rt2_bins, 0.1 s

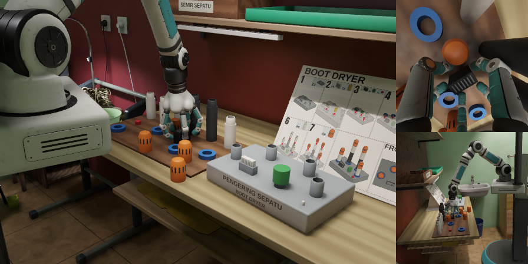R 517 311 805, 13 8 -99, 36 -93 -3, 66, tips 0 -41 146, 39 -13 147, 24 33 147, -24 33 147, -39 -12 146. Base. Camera -1 -692 1254, 47 80 -37, 87 -50 1

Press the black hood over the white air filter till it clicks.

0 128 128 128 128 128 128 180 128 128 128 128 128 128 128 128 128 128 128 128 128 128 128 128 128 128
